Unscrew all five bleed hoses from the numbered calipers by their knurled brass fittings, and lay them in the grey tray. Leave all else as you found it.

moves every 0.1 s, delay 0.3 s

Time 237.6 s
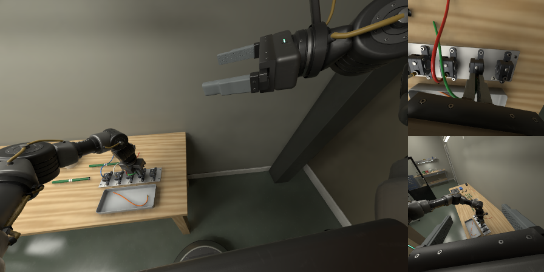C546 R505527318408529527526493596110e622530319 L408681346500600500600500506007e384579300 E491547

L500500501500434500500
L500500500500434500500
L500500500500434500500
L499500500500433500500
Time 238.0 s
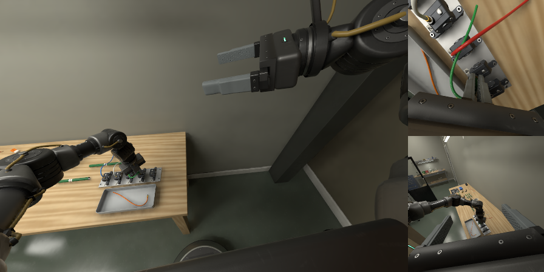C546 R505526318408529527526493596110e622530319 L408680346500600500559500581007e383584297 E491547

L499500500500434500500e501504499
L499500500499433500500e501499501
L500500500499434500500e501497502
L500500500499434500500e501499501
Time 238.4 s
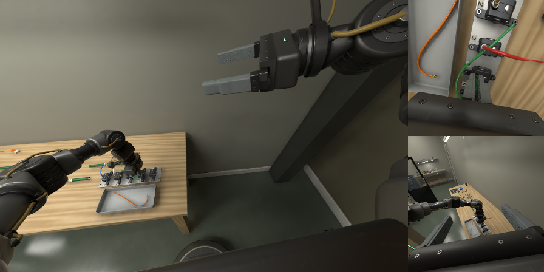C546 R505526318408529527526493596110e622530319 L408680345500600500477500597007e383589295 E491547

L500500500500433500500e500501500
L500500500500434500500e500499500
L500500500500433500500
L500500500500434500500e500500500
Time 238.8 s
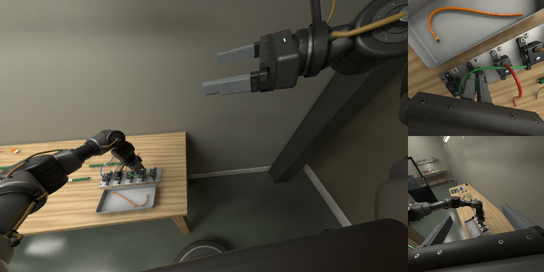C546 R505526318408529527526493596110e622530319 L408680346500600500411500546007e384589295 E491547

L500500500500434500500
L500500500500436500500
L500500500500445500500
L500500500500459500500
